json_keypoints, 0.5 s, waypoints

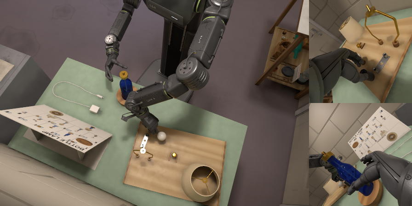R 397 -88 143, 23 97 -3, 97 -23 0, 81, tips 13 -9 104, 18 87 105, 3 88 105, -10 88 102, -24 86 87. L 538 200 77, 0 0 -100, -10 -100 0, 28, tips 13 -19 104, 20 -60 105, 5 -59 105, -8 -34 56, -18 -33 50. Base. Camera 789 371 1126, -33 -20 -92, -56 83 2
{"right": {"points": [369.2, -204.8, 146.6, 347.7, -76.5, 142.3, 445.7, -99.5, 142.8], "thumb": [12.8, -8.6, 103.5], "index": [17.7, 87.0, 105.0], "middle": [3.3, 88.1, 105.2], "ring": [-10.5, 87.9, 102.2], "little": [-23.6, 85.8, 87.0]}, "left": {"points": [538.0, 199.9, 197.4, 535.8, 176.1, 77.4, 540.4, 224.2, 77.5], "thumb": [12.7, -18.8, 104.4], "index": [19.9, -59.9, 105.0], "middle": [5.4, -59.4, 105.1], "ring": [-8.2, -34.1, 55.9], "little": [-18.2, -32.9, 50.2]}, "base": [0.0, 0.0, 0.000]}

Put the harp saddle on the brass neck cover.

{"right": {"points": [368.7, -205.0, 147.1, 347.1, -76.7, 142.6, 445.1, -99.7, 143.1], "thumb": [12.7, -8.9, 104.6], "index": [17.7, 87.0, 105.3], "middle": [3.3, 88.7, 105.3], "little": [-23.6, 85.9, 87.1]}, "left": {"points": [557.0, 198.0, 145.6, 554.7, 174.2, 25.5, 559.0, 222.5, 25.7], "thumb": [12.7, -20.2, 104.4], "index": [19.9, -59.0, 105.0], "middle": [5.4, -58.0, 105.2], "ring": [-8.2, -33.7, 55.6], "little": [-17.7, -33.1, 49.7]}}
